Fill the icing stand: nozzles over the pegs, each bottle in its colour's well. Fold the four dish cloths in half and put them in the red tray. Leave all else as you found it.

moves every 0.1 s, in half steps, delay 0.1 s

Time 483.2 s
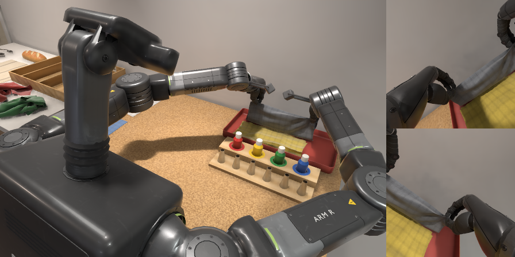C534 R604625440515595528546468583000t516542623i523557625m506557625r489543556l478542551e579596328 L559622466519595526443532424000t517454622i523442625m507444624r490457556l478458551e457593422

R485514481489500506500 L486516486491500507500
R485514481489500504500 L487516484491500507500
R487516482489500504500 L487518484490500509500
R487516482491500507500 L487520484490500509500
R487514482491500507500 L487518484491500507500
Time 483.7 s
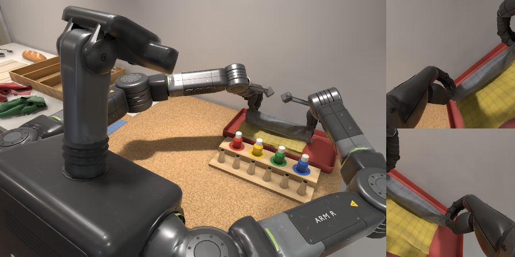C534 R601629435511598519547478586000t516542623i523557625m506557625r489543556l478542551e579596326 L556628462513598518442522422000t517454622i523442625m507444624r490457556l478458551e456593422

R485514481491500505500 L487518482491500505500
R485514481491500505500 L487516484491500505500
R485516481491500505500e502498498 L487518484493500505500
R485516481491498503500 L488518484493500505500
R487514482493500503500 L487518482493500505500
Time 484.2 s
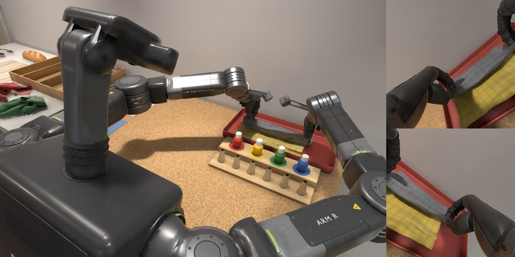C534 R597634430506599511548487587000t516542623i523557625m506557625r489543556l478542551e580596325 L553633457508599511441513421000t517454622i523442625m507444624r490457556l478458551e456595423

R487512482495500503500 L487514482495500503500
R485514481 L487516484498500502500
R487514482498500502500 L488516486498500502500
R488510486 L490514488e496502501
R490508488 L492508488
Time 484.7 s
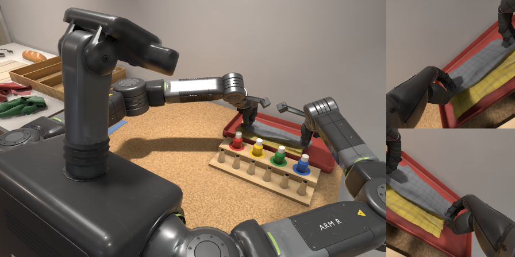C534 R594638426504600508548491587000t516542623i523557625m506557625r489543556l478542551e581597321 L551638453505600507441509420000t517454622i523442625m507444624r490457556l478458551e454598425

L493502493
hold
hold
hold
hold
L498496500
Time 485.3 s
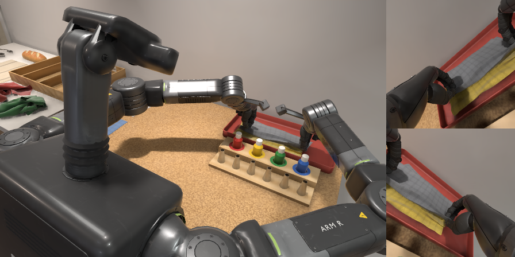C534 R594639425504600508548491587000t516542623i523557625m506557625r489543556l478542551e582598320 L550639452505600507441509420000t517454622i523442625m507444624r490457556l478458551e453598425

R496496501
hold
R496496501 L498498500
R496496499
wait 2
R497498495 L494498497
R495500493498500500500 L493500493
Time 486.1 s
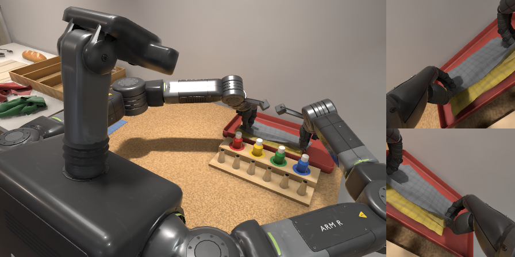C534 R593639425504600508548491587000t516542623i523557625m506557625r489543556l478542551e582597320 L550639452505600507441509420000t517454622i523442625m507444624r490457556l478458551e453598425

R494502489 L491504492498500502500
R492502488498500502500 L489504490
R492504487498500502500 L489504490498500502500
R492502488496500501500 L489504490498500502500
R494502489 L489504492498500502500
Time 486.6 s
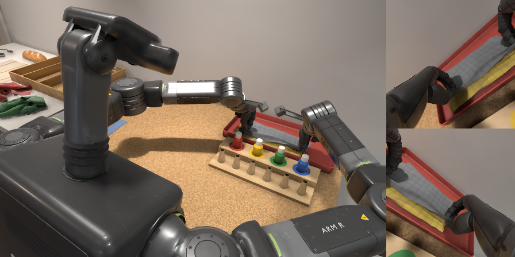C534 R592640423503600507548493587000t516542623i523557625m506557625r489543556l478542551e582598319 L549640450504600506440508420000t517454622i523442625m507444624r490457556l478458551e452598426

R495500491 L491502492498500502500
R497500493
R496498497 L496500497
hold
hold
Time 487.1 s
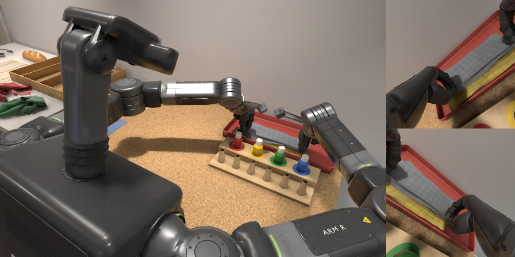C534 R592641421503600505548494587000t516542623i523557625m506557625r489543556l478542551e582598318 L548642449503600505440505420000t517454622i523442625m507444624r490457556l478458551e451599426

hold
Rt500510496i499494498m499494497 Lt500493497i499507498m499505498r500500501l500500501
Rt500503499i500498499m500498498r500500503l500500502 Lt499501500i500503499m499501499r500502503
Rt499494501i500502500m500503500r500498505l501497505 Lt498510502i500499500m500496501r500501505l501501504
Rt499491502i501504501m500504501r501497508l501496506 Lt498512502i500497500m500495501r500501505l501502505
Rt499491502m500504501l501498505 Lt498511502i500496501m500495501r500501504
Rt500495501i500502500r500499505l500500503 Lt499505501r500500502
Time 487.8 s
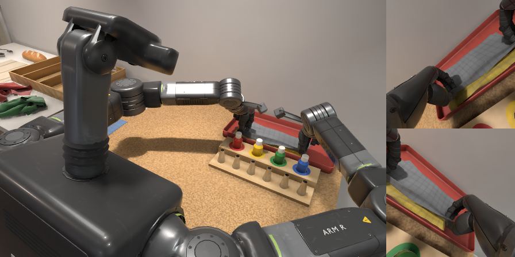C534 R592641421503600505548494587004t516539623i523558625m506558625r490542560l478540555e582598318 L547642449503600505440505420002t516460623i523442625m506443624r490459560l478459554e451599426

Rt500497500i500502500m500502500r500500502 L496496497t500503500i500498500m500498500r500500502l500500502
R496496497l500500501 L497496495r500500502
R495496493 L495496495r500500502l500500502
R493494491 L493494493r500500502
R491492490 L491492490
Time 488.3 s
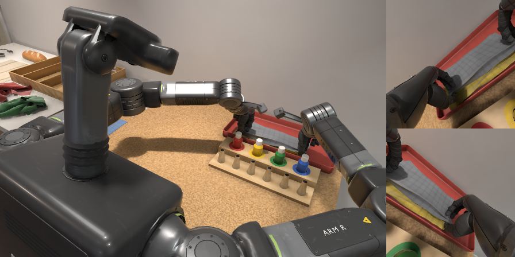C534 R591641420503600505548494588016t515531624i524562626m506562625r490540566l478539559e583598317 L547642448503600505440505420015t515468624i523438625m506438625r490459564l478460558e451599426

R491488490 L492490488r500501501l501501501
R491486490 L489486490
R492482488 L489482490
R489480490t500497500i500503500m500503500 L491480490t500503500i500497500m500497500
R491474490 L493476491
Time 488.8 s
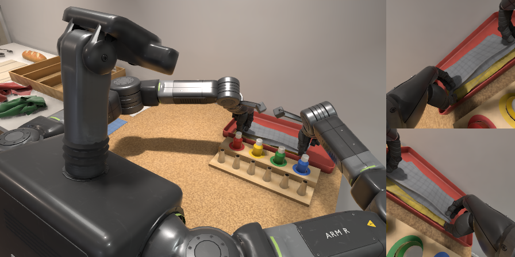C534 R590639418503600505548494587016t515531624i524562626m506562626r490540566l478539559e583597315 L546639446503600505440506420015t515468624i523438625m506438625r490460566l479461560e449598427

R495468495t500496500i500505500m500505500 L495468493t500506500i500495500m500494500
R498460498t500496500i500504500 L496460497
R498454502t500496500i500504500m500504500e496478510 L498454502t500505500i500495500m500495500
R499448504t500496500i500504500m500504500e496474512 L499448504t500504500i500496500m500496500
R501446504t500496500i500504500m500504500 L501448504t500505500i500495500m500495500e510470491
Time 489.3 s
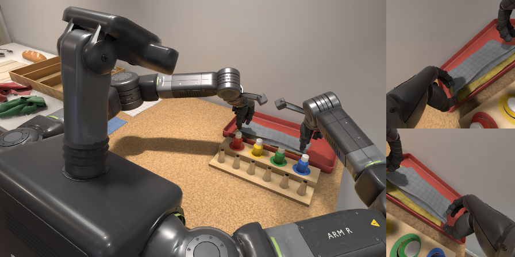C534 R589631417503600505548494588028t515525624i524568626m506568625r490540566l478539559e583594315 L545631445503600504440505420029t515475624i523432625m506431625r490460566l479461560e449594427

R501454504t500495500i500505500m500505500 L501454504t500504500i500496500m500496500
R501464504 L501464504
R498484502 L498484502
R498494502
hold
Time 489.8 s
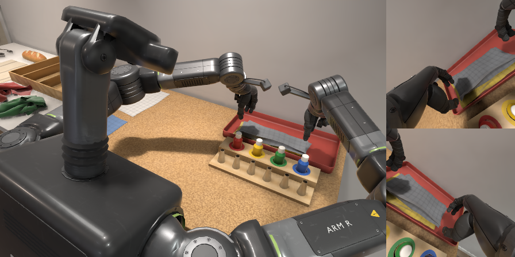C534 R590621418503600505548494588039t515520624i524574626m506574626r490540566l478539559e582589317 L546622446503600504440505420039t514480624i524426625m506426625r490460566l479461560e451588426

R498496500500500500500
hold
B500506500
B500516500
B500527500
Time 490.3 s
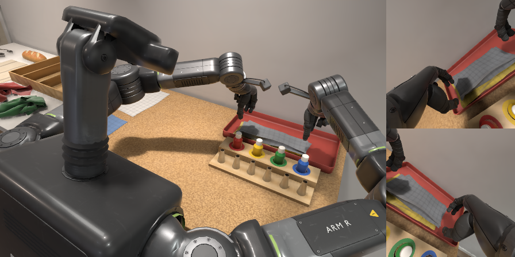C534 R589621419502600505548495587040t515520624i524574626m506575626r490540566l478539559e581589317 L545622447503600505440505420039t514480624i524426625m506426625r490460566l479461560e450588426

B500538500
B500547500
B500554500
B500560500
B500564500
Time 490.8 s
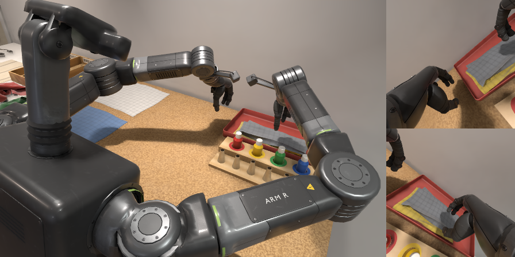C534 R568621432503600505548495588040t515520624i524574626m506575626r490540566l478539559e563589329 L524622460503600505440505420039t514480624i524426625m506426625r490460566l479461560e431588438

B500564500
B500564500
R501498496 B500563500
B500559500
B500551500
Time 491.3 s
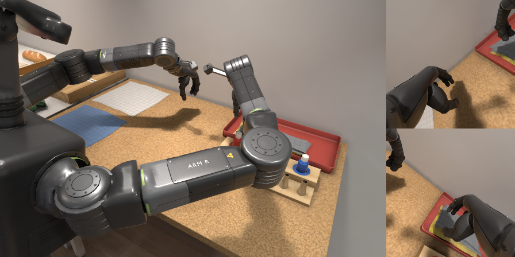C534 R538621451503600505548495588040t515520624i524574626m506575626r490540566l478539559e533589348 L494622479503600504440505420039t514480624i524426625m506426625r490460566l479461560e402588457

B500543500
B500535499
B500524499
B500512500
hold
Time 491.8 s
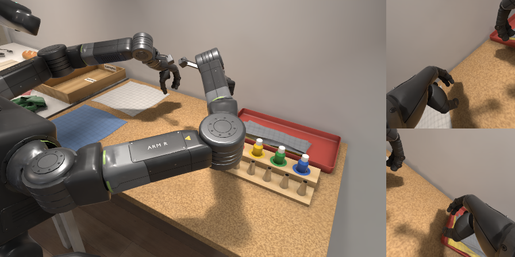C534 R522621462503600505548495587040t515520624i524574626m506575626r490540566l478539559e515589359 L477622490503600504440505420039t514480624i524426625m506426625r490460566l479461560e383588469

hold
hold
hold
hold
hold
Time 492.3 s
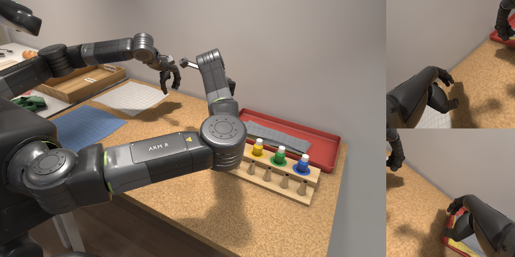C534 R522621461502600505548495587040t515520624i524574626m506575626r490540566l478539559e514589360 L478622489503600505440505420039t514480624i524426625m506426625r490460566l479461560e383588469

hold
hold
R487498506t500495500i500505500m500505500 L487498506t501506500i500494500m500494500
R475498516t500489500i500510500m500510500 L475498516t501512500i500488500m500489500
R461498526t500486500i500513500m500513500 L461498526t500514500i500487500m500487500
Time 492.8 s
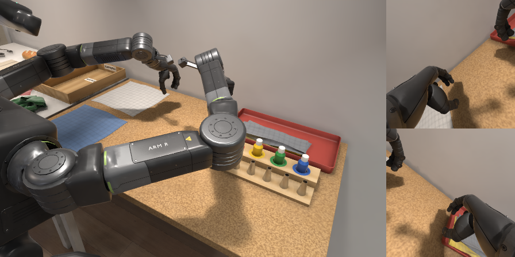C534 R521621462502600505548494587046t515517624i524577626m506578626r490540566l478539559e514589360 L477622490503600505440505420046t515483624i524422625m506422625r490460566l479461560e382588470

R452498533 L454498531
R441498537 L443498537500500498500
R434498544502500498500 L436498544
R427498551e474492557 L427498551502500498500e433504525
R422500554502500498500e469490562 L424500554
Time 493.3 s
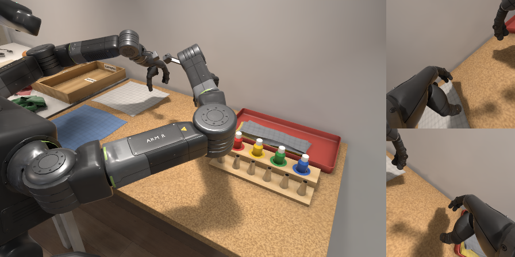C534 R507622472503600506548494587069t514505624i524589626m506589626r490540566l478539559e511589370 L464622500504600505440507420069t515495624i524412625m506411625r490460566l479461560e370591475

R420498556e463490567 L420498556
R420500556502500498500e461498564 L422500554500500500500
R420500556e457498564 L422498554
R420502554e453500563 L422500554502500498500
R420498556502500498500e447498562 L422498556
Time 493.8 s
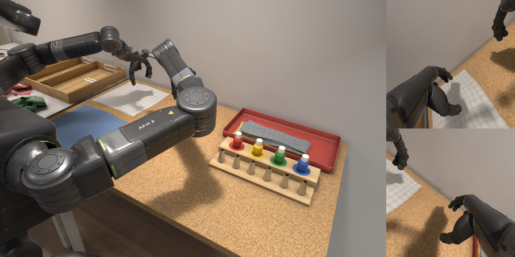C534 R487622487504600507548492587069t514505624i524589626m506589626r490540566l478539559e501587386 L444622515505600506440508420069t515495624i524412625m506411625r490460566l479461560e351592480

R420500556e441498563 L422500554
R424510554502500498500e440502559 L424508554
R428518553e438508555 L428518553502500498500
R433530550 L435530550
R442536545502500500500 L444536545
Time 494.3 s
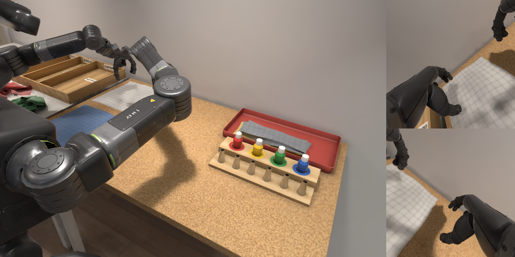C534 R467625502505600508548491587069t514505624i524589626m506589626r490540566l478539559e487586402 L424625529506600508440510420069t515495624i524412625m506411625r490460566l479461560e335595481

R455538537 L457536538
R467534529502500498500 L467534527
R476530520 L477528518
R482522513 L484520513
R491510507502500500500 L491510507
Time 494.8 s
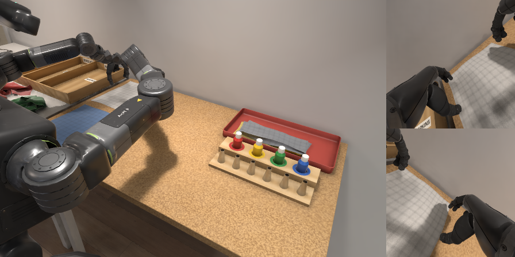C534 R458634510505600508548490587069t514505624i524589626m506589626r490540566l478539559e474592411 L415634538506600508440510420069t515495624i524412625m506411625r490460566l479461560e327600480

R498502500
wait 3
R500496498
hold
L505498497
hold
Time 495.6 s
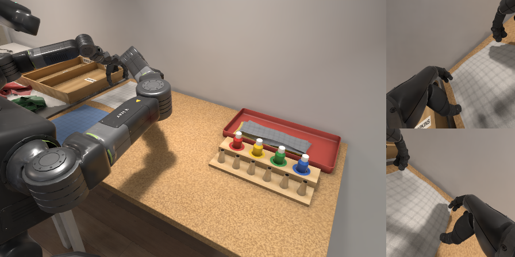C534 R457636512505599509548490587069t514505624i524589626m506589626r490540566l478539559e473593411 L414636539506600508440510420069t515495624i524412625m506411625r490460566l479461560e326601480

hold
hold
R498510498 L498508498
R498522498 L498520498
R499532496 L500528498
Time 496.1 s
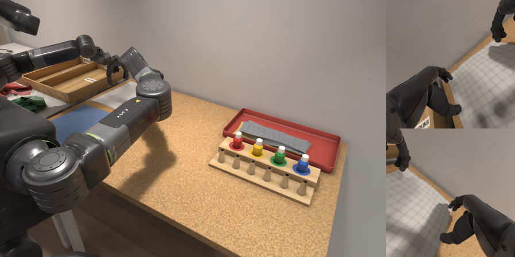C534 R456637512505599509548490587069t514505624i524589626m506589626r490540566l478539559e473593411 L414637539506600508440510420069t515495624i524412625m506411625r490460566l479461560e327601480

R501530496 L501528496
R503526496e498510502 L501524496
R501520496 L501520496
R500514498 L500514498
R500510498 L500508498
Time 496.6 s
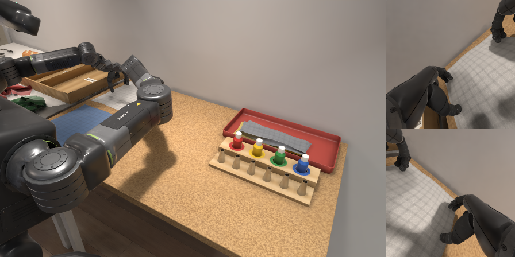C534 R456644512505599509548490587069t514505624i524589626m506589626r490540566l478539559e473596412 L414644539506600508440510420069t515495624i524412625m506411625r490460566l479461560e326605479

R501506496 L500504498
R500508498t501501500 L502504498
R504508501 L504504503t500500501e504496501
R505508505 L505504505
R507506507 L505504507
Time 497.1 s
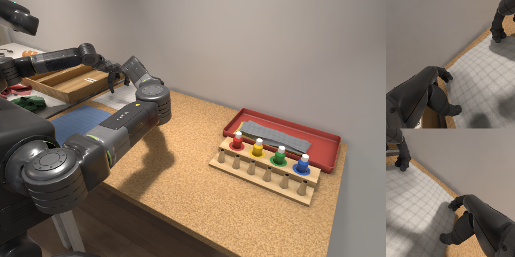C534 R457645512505600509548490587070t515503624i524589626m506589626r490540566l478539559e473597412 L414645539506600508440510420070t514497624i524412625m506411625r490460566l479461560e327605479

R507506507t501503501 L507506509t501497500
R509506510t501506501 L507504509502500498500t501495500
R509506510t501508501 L509504510t501492500
R509506510t501511501 L508504512t500490501
R510506512t501513501 L508504512t500489501
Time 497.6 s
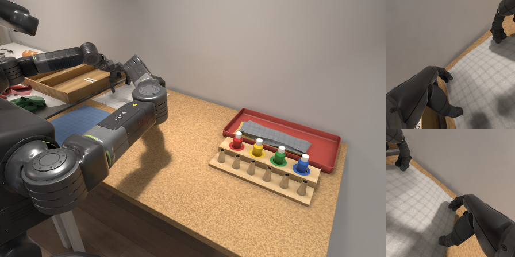C534 R458645514505600508548491587076t515497624i524589626m506589626r490540566l478539559e470598413 L416645541506600508440510420074t515501624i524412625m506411625r490460566l479461560e329604480

R512504512t501514501 L508504512t500489501
R510504512t501515501 L508504512t500487501
R511504510t501516501 L509504510t500487501
R509506510t501516501 L507504509t500486500
R509506508t501516500 L507504509t501486500
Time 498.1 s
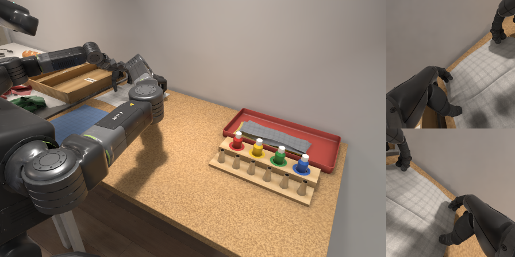C534 R459645517504600508548491587072t515502624i524589626m506589626r490540566l478539559e467598414 L418645544506600507441510420072t515498624i524412625m506411625r490460566l479461560e332604480

R509506508 L507504507
Rt501515500
hold
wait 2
Lt501493500
L500504500t501494501
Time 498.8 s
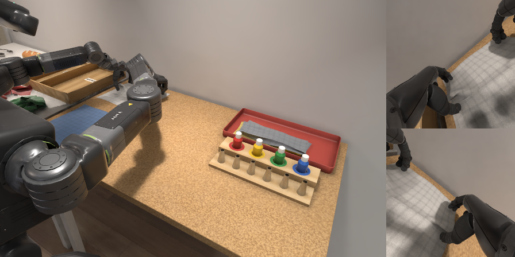C534 R460645518504600508548491587067t515506624i524589626m506589626r490540566l478539559e466598415 L418645545506599508440510420066t515493624i524412625m506411625r490460566l479461560e334604480

Rt501511500 L498504498
L499504496t501495501
L497506493t501496500
Rt501510500 L495506491t501498500
L496506489t501500500
L496506489t501503500
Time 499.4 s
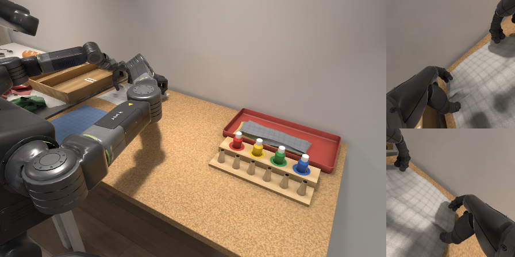C534 R460645518504600508548491587067t515506624i524589626m506589626r490540566l478539559e466598415 L418645544507599508441510420062t515488625i524412625m506411625r490460566l479461560e332605480

Rt501510500 L494506489t501505500
L494506489t501508500
Rt501509500 L496504489t501511500
L496504489t501513499
Lt501514499
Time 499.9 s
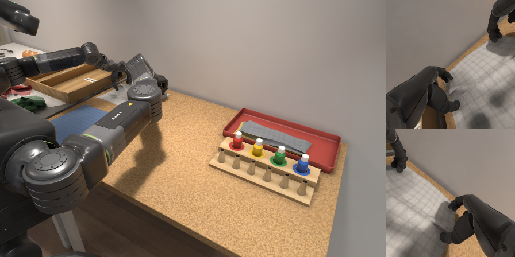C534 R460645518504600508548491587068t515506624i524589626m506589626r490540566l478539559e466598415 L416645542507599509441511420060t515486625i524412625m506411625r490460566l479461560e330605480

Lt501513499
Lt501512499
hold
Lt501510500
Lt500508500
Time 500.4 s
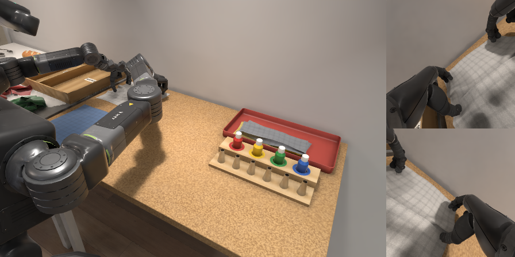C534 R460645518504600508548491587068t515506624i524589626m506589626r490540566l478539559e466598415 L416645542507599508440511420069t516496624i524412625m506411625r490460566l479461560e329605480

Rt501508501
hold
Lt500506499
Rt501508500 Lt500505499
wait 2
L498498498t500504500
L498490500
L498478500t499502500
L500470498t499497500
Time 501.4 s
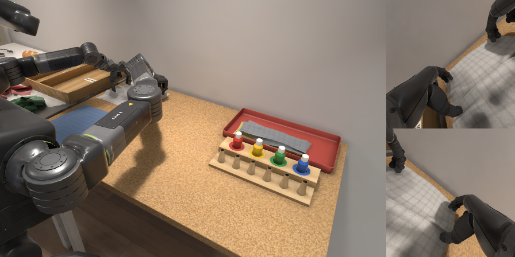C534 R460645518505600508548491587068t515505625i524589626m506589626r490540566l478539559e466598415 L416645542506599508440510420073t516499624i524412625m506411625r490460566l479461560e329605480

Rt501508500 L497470491t500495500
L494474485
L486478475
Rt501507500 L480486464
L473496457e459494491
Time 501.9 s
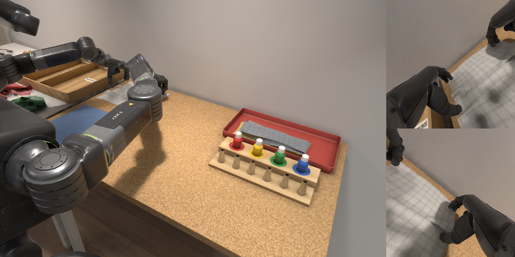C534 R460645518505600508548491587068t515505624i524589626m506589626r490540566l478539559e466598415 L414638539507599509441511420069t515496624i524412625m506411625r490460566l479461560e327602480

L471502453
L475508457
L480518464
L486522475
L490522484
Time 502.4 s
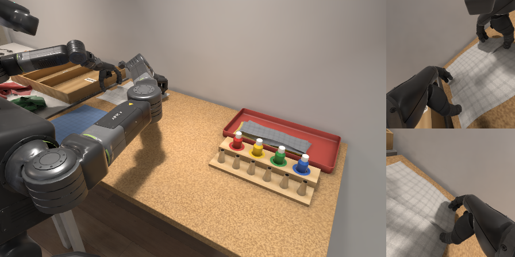C534 R460645518505600508548491587068t515505624i524589626m506589626r490540566l478539559e466598415 L408639529507599509441511420069t515496624i524412625m506411625r490460566l479461560e316602477

L498522489
L499518494
L500514498
L500510498
L500506498
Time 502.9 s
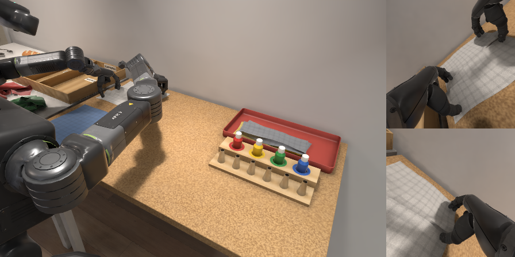C534 R460645518505600508548491587068t515505624i524589626m506589626r490540566l478539559e466598415 L406645527507599509441511420069t515496624i524412625m506411625r490460566l479461560e314605476

L499506496
L497506493
L494506489t500499500
L492506487t500501501
L492506487
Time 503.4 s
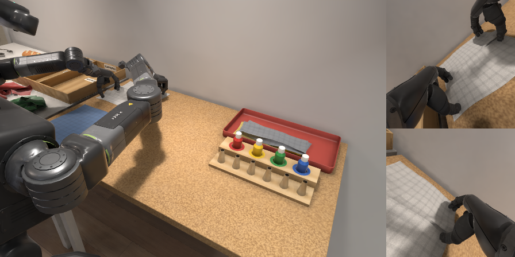C534 R460645518505600508548491587068t515505624i524589626m506589626r490540566l478539559e466598415 L405645525507599508440511420064t515491624i524412625m506411625r490460566l479461560e313605476

L492506485t500506500
Rt500506501 L491506482t500509500
L489506482t501512500
L489506482t501514499
Rt500507500 L491506482t501514499
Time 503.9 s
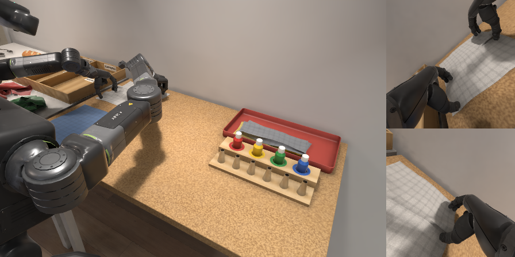C534 R460645518504600508548491587069t515505625i524589626m506589626r490540566l478539559e466598415 L403645522507599509441511420062t515488625i524412625m506411625r490460566l479461560e311605475

L492506485t501515499
L494506487t501514499
Lt501514499
L497508493
Rt500506500 Lt501512499
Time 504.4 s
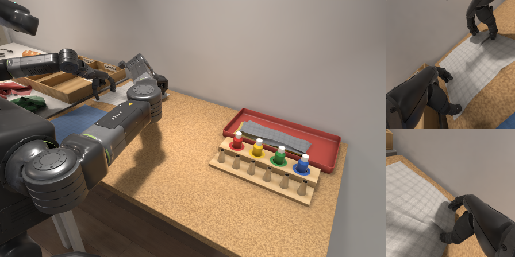C534 R460645518505600508548491587068t515505624i524589626m506589626r490540566l478539559e466598415 L402645520507599509441511420069t515495625i524412625m506411625r490460566l479461560e309605474

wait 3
L499502496t500511498
L500494500
L504486503
Rt500506500 L509478508t499500500e508486503
L513478516t500492501
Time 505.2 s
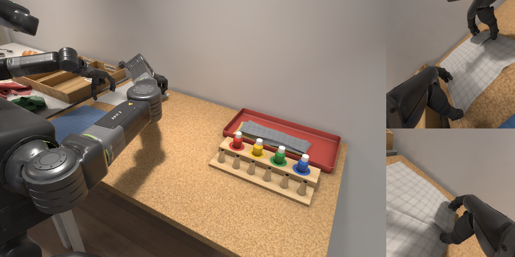C534 R460645518505600508548491587068t515505624i524589626m506589626r490540566l478539559e466598415 L402643521506599508441510420079t515506623i524412625m506411625r490460566l479461560e309604474

L520480528t500490501
L524488536
L530494541
L531500544
L528506541
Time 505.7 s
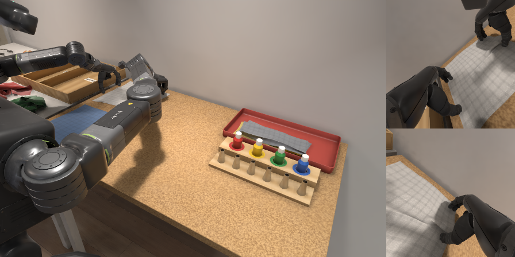C534 R460645518505600508548490587069t515505624i524589626m506589626r490540566l478539559e466598415 L408640530506599508440510420069t515496624i524412625m506411625r490460566l479461560e316603477

L523510532
L514514523
Rt500507501 L510516512
L505516505
L504512501
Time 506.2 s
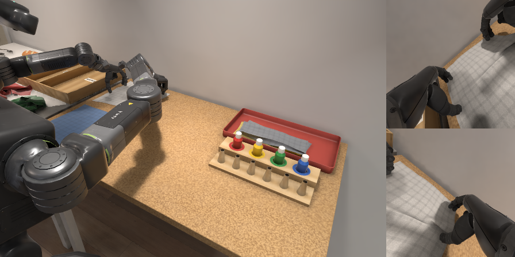C534 R460645518505600508548491587069t515505624i524589626m506589626r490540566l478539559e466598415 L412644536507599508440510420069t515496624i524412625m506411625r490460566l479461560e323604479

L500508500
hold
L502506500
Rt500506500 L504506503
L505506507t500498501
